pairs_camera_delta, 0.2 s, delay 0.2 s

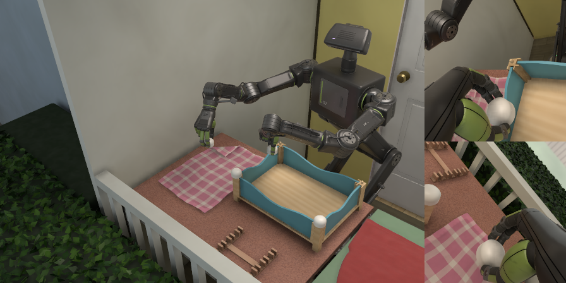R -14 -1 1822, 5 84 55, -39 52 -76, 36, tips 14 19 124, 24 70 125, 5 71 125, -10 43 56, -22 41 51. L 249 28 1751, 6 79 61, -5 61 -79, 36, tips 15 -19 124, 24 -70 125, 6 -70 125, -10 -43 56, -22 -42 51. Base. Camera 1281, -6 -81 -58

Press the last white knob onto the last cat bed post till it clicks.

R: position x=-1 y=+1 z=+0 rotation rx=+0.1 ry=+0.1 rz=-0.1 grip=-15 thumb thumb_x=+1 thumb_y=+22 thumb_z=-5 index index_x=-1 index_y=-11 index_z=-2 middle middle_x=+1 middle_y=-11 middle_z=-3 ring ring_x=+0 ring_y=+0 ring_z=+0 little little_x=+1 little_y=+0 little_z=+1 | L: position x=-1 y=+1 z=+0 rotation rx=+0.1 ry=+0.1 rz=-0.1 grip=-14 thumb thumb_x=+2 thumb_y=-21 thumb_z=-5 index index_x=-1 index_y=+10 index_z=-3 middle middle_x=+0 middle_y=+12 middle_z=-4 ring ring_x=+0 ring_y=+0 ring_z=+0 little little_x=+1 little_y=+1 little_z=+1 | base forward=+2 left=+0 turn_left=+0.0
